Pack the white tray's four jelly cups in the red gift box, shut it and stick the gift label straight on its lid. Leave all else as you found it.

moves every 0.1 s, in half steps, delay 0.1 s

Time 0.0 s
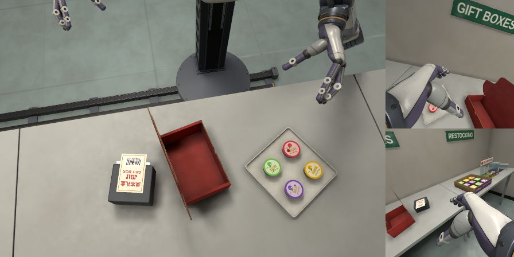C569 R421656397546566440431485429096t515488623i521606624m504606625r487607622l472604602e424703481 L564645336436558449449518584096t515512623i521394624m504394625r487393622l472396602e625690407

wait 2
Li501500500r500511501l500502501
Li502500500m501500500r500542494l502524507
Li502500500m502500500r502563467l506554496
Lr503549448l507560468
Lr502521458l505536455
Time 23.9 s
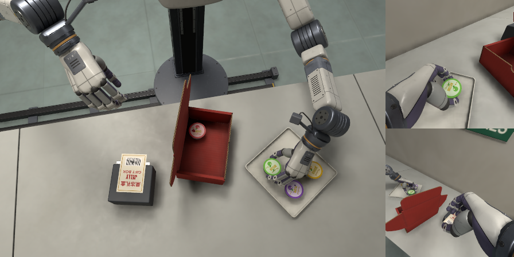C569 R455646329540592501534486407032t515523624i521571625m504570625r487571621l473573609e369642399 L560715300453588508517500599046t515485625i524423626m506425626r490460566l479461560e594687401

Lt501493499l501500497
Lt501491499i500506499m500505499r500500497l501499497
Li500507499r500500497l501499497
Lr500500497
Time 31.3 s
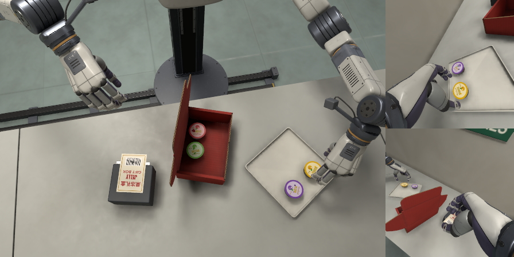C569 R455646329540592501534486407032t515523624i521571625m504570625r487571621l473573609e369642399 L593701298499600500550500587068t515495625i524412626m506412625r490460566l479460559e601670397

hold
L497514500
L497532500
L497544500
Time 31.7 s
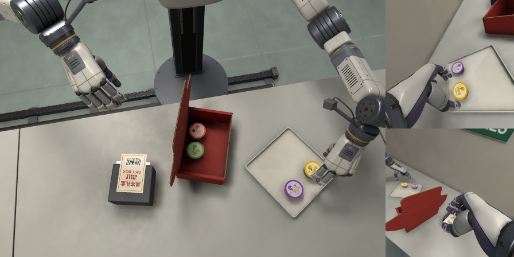C569 R455646329540592501534486407032t515523624i521571625m504570625r487571621l473573609e369642399 L592703298499600500550500587068t515495625i524412626m506412625r490460566l479460559e601670397

L497546500
L500544500
L500540500
L500528500
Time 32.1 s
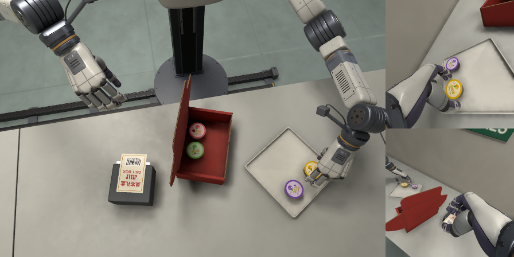C569 R455646329540592501534486407032t515523624i521571625m504570625r487571621l473573609e369642399 L592713298499600500550500587068t515495625i524412626m506412625r490460566l479460559e600675398

L499520501
L500512500
L500504500
hold
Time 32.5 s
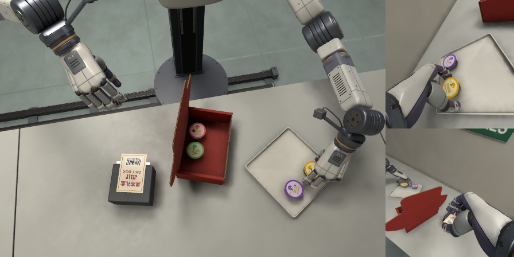C569 R455646329540592501534486407032t515523624i521571625m504570625r487571621l473573609e369642399 L592716298499600500550500587068t515495625i524412626m506412625r490460566l479460559e599676398

Lt500495500i500505500m500506500
Lt500489500i500511500m500512500
Lt500489500i500511500m500512500
Lt500489500i500512500m500511500
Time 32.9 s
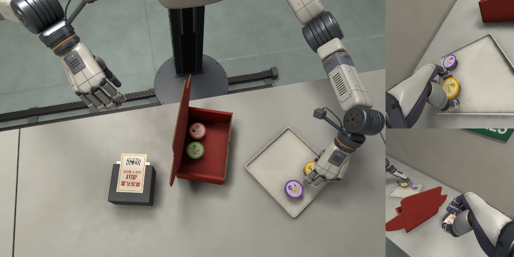C569 R455646329540592501534486407032t515523624i521571625m504570625r487571621l473573609e369642399 L592716298499600500550500587049t515486625i524422626m506423625r490460566l479460559e599676398

Lt500491500i500506500m500505500
Lt501499499i499500499m500501499
Lt501495499i499501499m500502499r500500498l500500499
Lt501493499i499503500m500504499r500500497l500500497
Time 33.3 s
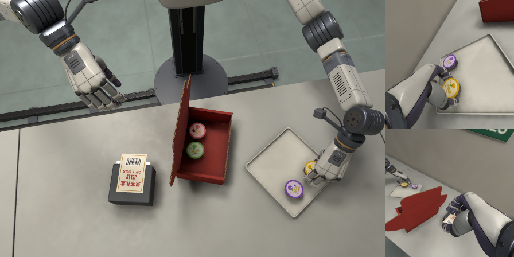C569 R455646329540592501534486407032t515523624i521571625m504570625r487571621l473573609e369642399 L592716298499600500550500587046t515485624i524424625m507425625r490460565l479460559e599676398

Li500504500r500500497
Lt500491499i500506499m500505499r500500497l501499498
Lm500506499r500500497l501499498
Lr500500497l501499498
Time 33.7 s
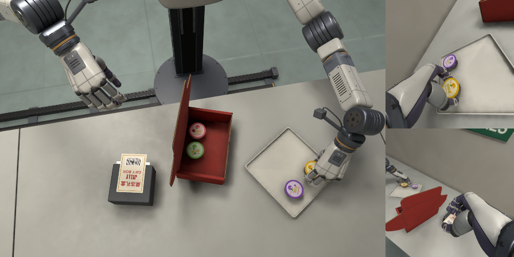C569 R455646329540592501534486407032t515523624i521571625m504570625r487571621l473573609e369642399 L592716298499600500550500587044t515484624i524425625m507426625r490460561l479460555e599676398

Lt501490499r500500497l500500498
L500496500
L496482501t500491499i499504500r500499497l500500498e508490503
L490464504
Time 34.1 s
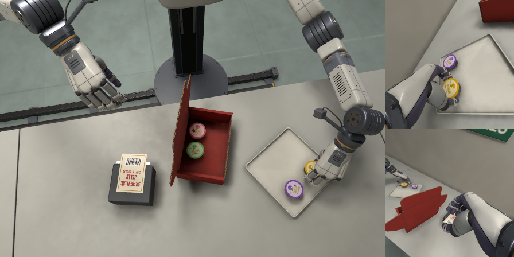C569 R455646329540592501534486407032t515523624i521571625m504570625r487571621l473573609e369642399 L591715298499600500550500587044t515485624i524426625m507426626r490460558l479459553e600676398

L476446510
L459438515500502500500t501490499r499499499l500499499
L439434523500504500500
L426440530500506500500
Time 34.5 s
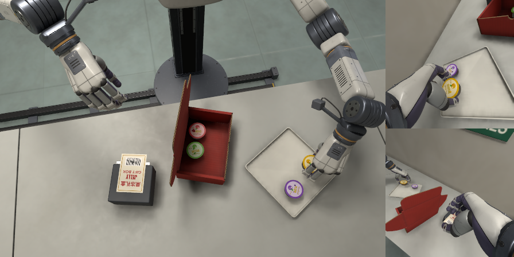C569 R455646329540592501534486407032t515523624i521571625m504570625r487571621l473573609e369642399 L583702301500600500551500586044t515485624i524425626m507426626r490459557l478458552e602674400

L415452533500506500500r500498499
L406466535500506500500
L399480540
L398490538501504501500
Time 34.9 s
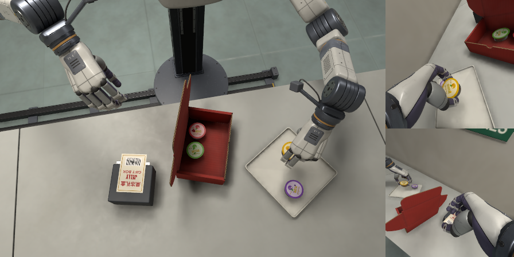C569 R455646329540592501534486407032t515523624i521571625m504570625r487571621l473573609e369642399 L564694309500600499554501584044t515485624i524425626m507426626r490457556l478458551e602677400

L395494538501506501500
L395496541503506500500
L393496542500506500500
L395496541500504500500e472508485
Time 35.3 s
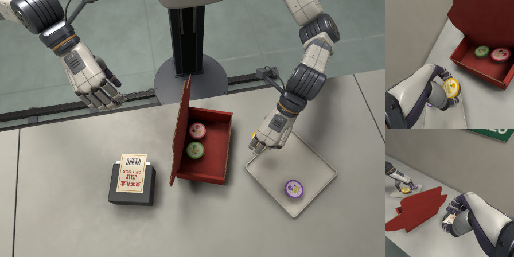C569 R455646329540592501534486407032t515523624i521571625m504570625r487571621l473573609e369642399 L541693318500600500557500582044t515485624i524425626m507426626r490457556l478458551e597680398

L399500537500504500500
L403502535500504500500
L417506533501504501500
L437508525
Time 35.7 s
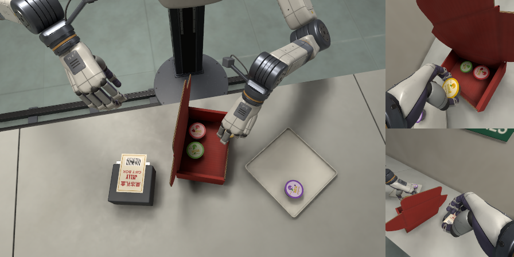C569 R455646329540592501534486407032t515523624i521571625m504570625r487571621l473573609e369642399 L521694325500600500559500580044t515485624i524425626m507426626r490457556l478458551e589682395

L466506514
hold
L500500500
hold
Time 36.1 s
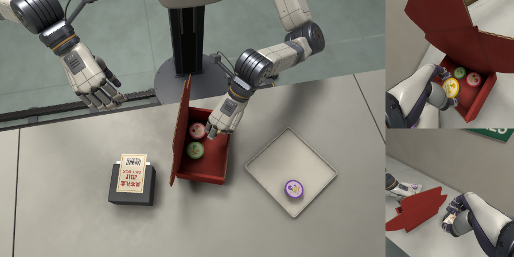C569 R455646329540592501534486407032t515523624i521571625m504570625r487571621l473573609e369642399 L517695327500600500560500580044t515484624i524425626m507426626r490457556l478458551e587683394

L500504500
L500522500
L500542500
L501558499
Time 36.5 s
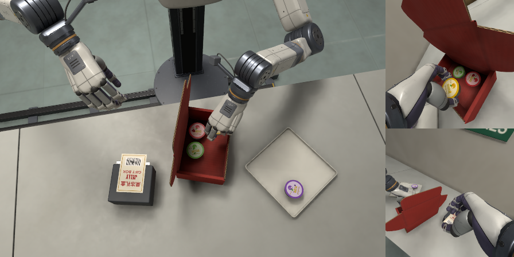C569 R455646329540592501534486407032t515523624i521571625m504570625r487571621l473573609e369642399 L517699327500600500560500580044t515484624i524425626m507426626r490457556l478458551e587685396

L501568499
L500564500
L500554500
L499540501t499490499
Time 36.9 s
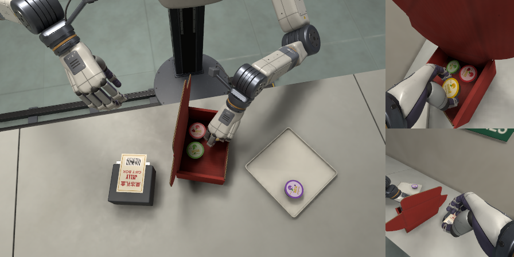C569 R455646329540592501534486407032t515523624i521571625m504570625r487571621l473573609e369642399 L517712327500600500560500580044t515484624i524425626m507426626r490457556l478458551e587691400

L500530500t500493499i500503499m500504499
L500518500t500498500i500501500m500501500
Lt501501500i500499500m500499500
Lt501503500i500497500m500497500
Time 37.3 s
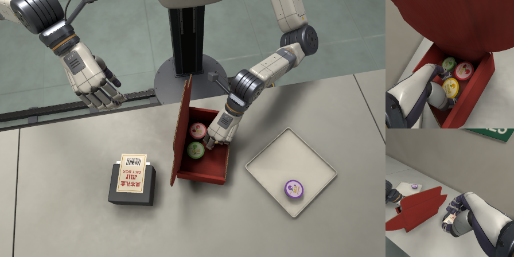C569 R455646329540592501534486407032t515523624i521571625m504570625r487571621l473573609e369642399 L517716327500600500560500580046t515486624i524425626m507425626r490457556l478458551e587693401

Lt500505500i500495500m500495500
Lt500510500i500489500m500488500r500502504l500501502
Lt500505500m500491500r500501504l500502505
Li500495500r500502507l500501503
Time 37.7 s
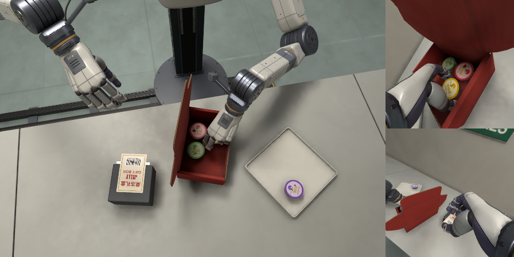C569 R455646329540592501534486407032t515523624i521571625m504570625r487571621l473573609e369642399 L517716327500600500560500580064t515494625i524414626m507415626r490458559l478460554e587693401

Lr500500504
Lr500499503l501501503
Lr500500502
Lr500500502l501501503
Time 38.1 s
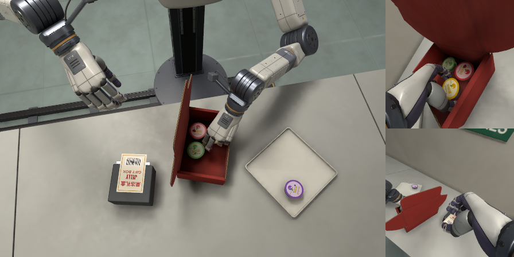C569 R455646329540592501534486407032t515523624i521571625m504570625r487571621l473573609e369642399 L517716327500600500560500580065t515493624i524414626m507414626r490458564l479461557e587693401

Ll500500502
L500496500r500501501
L500482500r500501501l500500501
L500462500
L501440499
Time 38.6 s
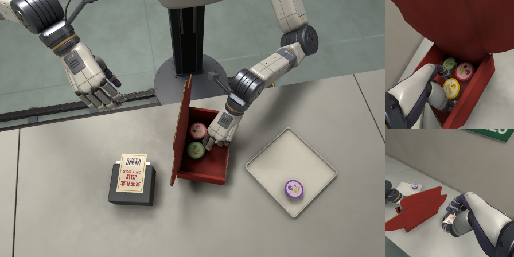C569 R455646329540592501534486407032t515523624i521571625m504570625r487571621l473573609e369642399 L517714327500600500560500580065t515493624i524414626m507414626r490460566l479461559e587691400

L506428497t500502500i500498500m500498500
L514426489500496500500
L527430479499492499500
L546448467500486497500
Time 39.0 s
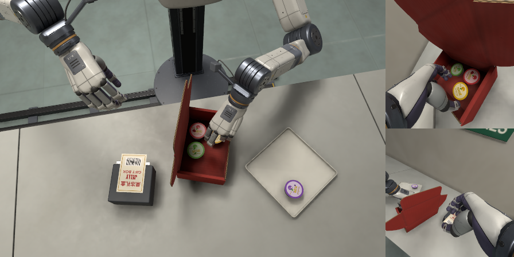C569 R455646329540592501534486407032t515523624i521571625m504570625r487571621l473573609e369642399 L519699325500600500558500581068t515495624i524412626m507412626r490460566l479461559e588684395

L561466454500480497500
L572484444500474497500
L577492439500472497500
L580500439499472496500
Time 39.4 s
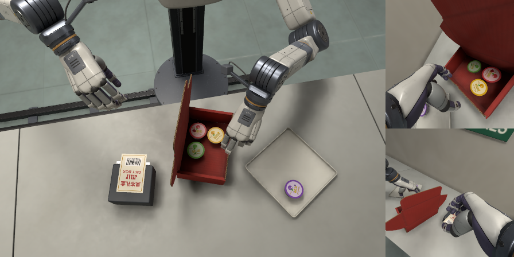C569 R455646329540592501534486407032t515523624i521571625m504570625r487571621l473573609e369642399 L532692315502600500545499590068t515495624i524412626m507412626r490460566l479461559e590679394

L580504439497470497500
L580506439497470497500
L582506438499470496500
L579508438499472496500
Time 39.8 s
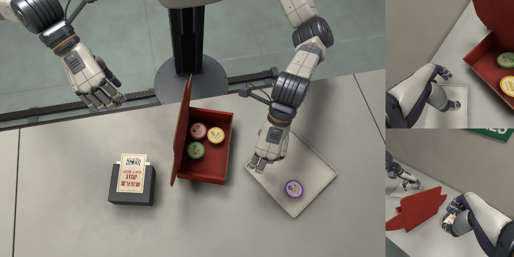C569 R455646329540592501534486407032t515523624i521571625m504570625r487571621l473573609e369642399 L550693302504600500524499597068t515495624i524412626m507412626r490460566l479461559e591675392

L577514439497474497500
L573522443497478497500
L567528449497480497500
L557528456497484497500
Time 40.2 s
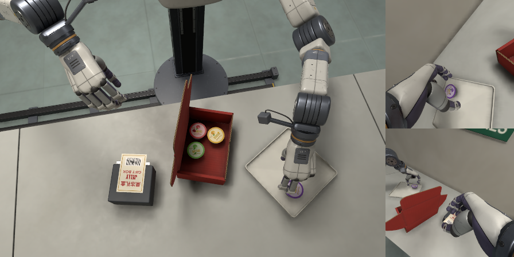C569 R455646329540592501534486407032t515523624i521571625m504570625r487571621l473573609e369642399 L566697290506600500506499600068t515495624i524412626m507412626r490460566l479461559e588671389

L544524465499490499500
L524514479499494499500
L507506493
hold
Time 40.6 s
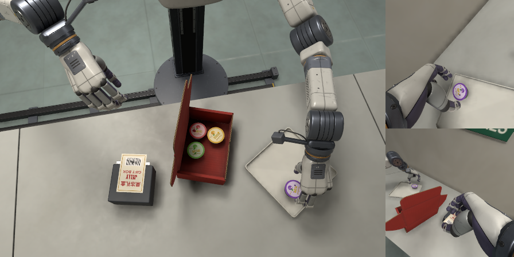C569 R455646329540592501534486407032t515523624i521571625m504570625r487571621l473573609e369642399 L574701283506600500499500600068t515495624i524412626m507412626r490460566l479461559e585669387

hold
L500514500
L501530501
L501544501
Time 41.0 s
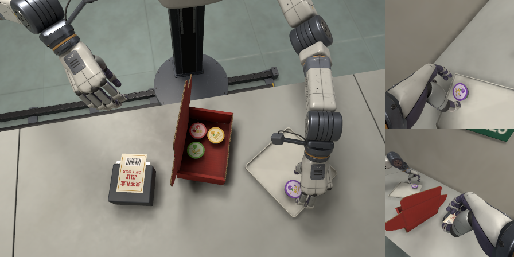C569 R455646329540592501534486407032t515523624i521571625m504570625r487571621l473573609e369642399 L574703284507600500499500600068t515495624i524412626m507412626r490460566l479461559e585670388

L503546500
L503544500e501512504
L503536500
L504528501
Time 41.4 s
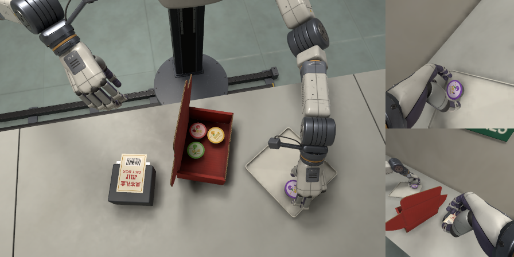C569 R455646329540592501534486407032t515523624i521571625m504570625r487571621l473573609e369642399 L574712284507600500499500600068t515495624i524412626m507412626r490460566l479461559e585673389

L501522501
L500512500
hold
hold
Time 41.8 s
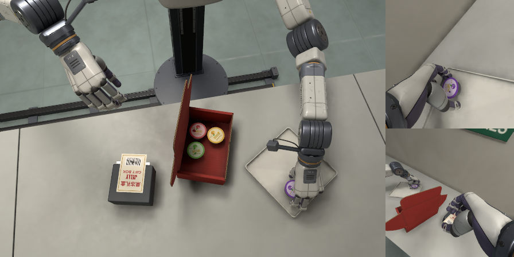C569 R455646329540592501534486407032t515523624i521571625m504570625r487571621l473573609e369642399 L575716284507600500499500600068t515495624i524412626m507412626r490460566l479461559e585674389

Lt500494500i500505500m500506500
Lt500488500i500511500m500512500
Lt500488500i500511500m500512500
Lt500489500i500512500m500511500
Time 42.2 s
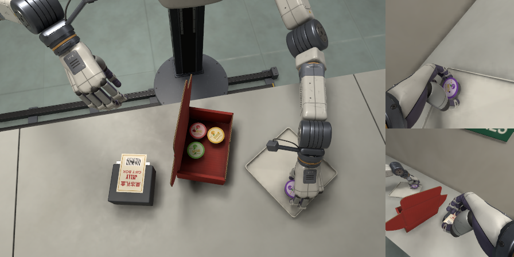C569 R455646329540592501534486407032t515523624i521571625m504570625r487571621l473573609e369642399 L575716284507600500499500600048t515485625i524421626m507422626r490460566l479461559e585674389

Lt500497500i500506500m500503500
Lt500500499i499501500m499502499
Lt501494499i499501499m499503498r500500499l500500499
Lt501491499i499503499m500504498r500500497l501500497
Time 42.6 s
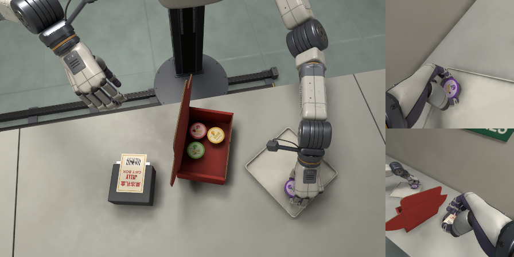C569 R455646329540592501534486407032t515523624i521571625m504570625r487571621l473573609e369642399 L575716284507600500499500600046t515485624i524424626m506425625r490460566l479461559e585674389

hold
Lt500491499i500505499m500505499r500500497l501499497
Lr500500497
Ll500500498
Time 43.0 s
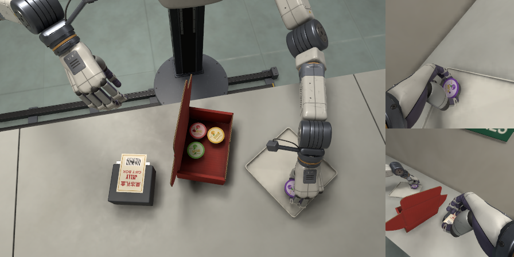C569 R455646329540592501534486407032t515523624i521571625m504570625r487571621l473573609e369642399 L575716284507600500499500600044t515484624i524425625m506425625r490460562l479460555e585674389

Lr500500497l500500498
L500496500
L496482501500502500500r500499497l500499498
L490464504500504500500
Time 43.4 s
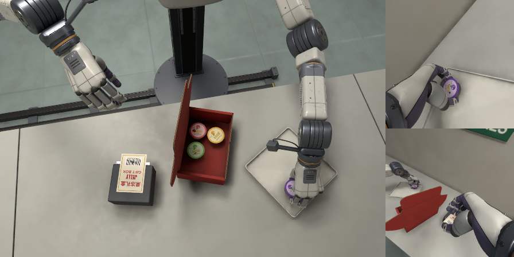C569 R455646329540592501534486407032t515523624i521571625m504570625r487571621l473573609e369642399 L574715284507600500500500600044t515484624i524425625m506425625r490459559l479460553e585674389

L477448511500510500500
L464440518500516500500r499499498l500499499
L444436526500522500500
L429440530501526499500
